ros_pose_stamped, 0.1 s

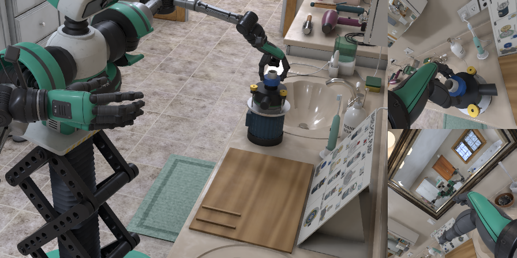R 425 -333 585, 31 95 -4, 95 -31 6, 96, tips 15 -12 123, 21 106 124, 4 106 125, -13 107 122, -28 104 102. L 402 570 248, -2 1 -100, -78 -63 1, 53, tips 15 -14 124, 23 -82 125, 6 -82 125, -10 -40 63, -21 -39 57. Base. Camera 1016 -1106 1077, -41 75 -51, 87 50 4
right_pose: {position: {x: 0.4254, y: -0.3331, z: 0.5853}, orientation: {x: -0.570, y: -0.443, z: -0.572, w: 0.389}}
right_gripper: {position: 0.0960}
right_thumb: {thumb_x: 0.0150, thumb_y: -0.0120, thumb_z: 0.1231}
right_index: {index_x: 0.0211, index_y: 0.1056, index_z: 0.1242}
right_middle: {middle_x: 0.0039, middle_y: 0.1063, middle_z: 0.1253}
right_ring: {ring_x: -0.0125, ring_y: 0.1067, ring_z: 0.1216}
right_little: {little_x: -0.0281, little_y: 0.1044, little_z: 0.1022}
left_pose: {position: {x: 0.4022, y: 0.5704, z: 0.2482}, orientation: {x: 0.902, y: -0.431, z: -0.009, w: 0.001}}
left_gripper: {position: 0.0527}
left_thumb: {thumb_x: 0.0154, thumb_y: -0.0141, thumb_z: 0.1245}
left_index: {index_x: 0.0235, index_y: -0.0819, index_z: 0.1252}
left_middle: {middle_x: 0.0057, middle_y: -0.0817, middle_z: 0.1250}
left_ring: {ring_x: -0.0100, ring_y: -0.0401, ring_z: 0.0633}
left_little: {little_x: -0.0210, little_y: -0.0391, little_z: 0.0568}
base: {forward: 0.0000, left: 0.0000, turn_left: 0.000}

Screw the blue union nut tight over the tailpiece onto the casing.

right_pose: {position: {x: 0.4258, y: -0.3338, z: 0.5849}, orientation: {x: -0.570, y: -0.443, z: -0.572, w: 0.389}}
left_pose: {position: {x: 0.4021, y: 0.5693, z: 0.2482}, orientation: {x: 0.789, y: -0.614, z: -0.004, w: 0.000}}
left_gripper: {position: 0.0377}
left_thumb: {thumb_x: 0.0161, thumb_y: -0.0282, thumb_z: 0.1225}
left_index: {index_x: 0.0236, index_y: -0.0720, index_z: 0.1243}
left_middle: {middle_x: 0.0058, middle_y: -0.0718, middle_z: 0.1231}
left_ring: {ring_x: -0.0100, ring_y: -0.0402, ring_z: 0.0613}
left_little: {little_x: -0.0201, little_y: -0.0397, little_z: 0.0548}
base: {forward: -0.0001, left: -0.0001, turn_left: 0.000}
